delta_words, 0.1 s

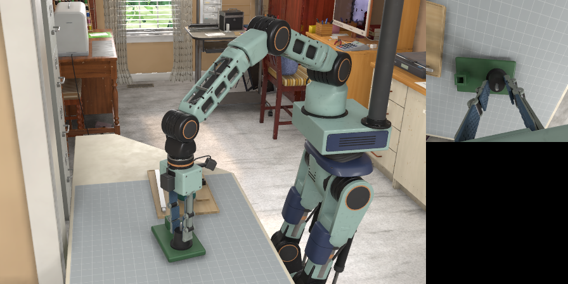R -69 726 1131, 0 100 0, 67 0 -75, 37. Base. Camera 791, 1 39 92, 100 -2 0

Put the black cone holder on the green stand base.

R right 0 tipaway 0 open 27 B500500500
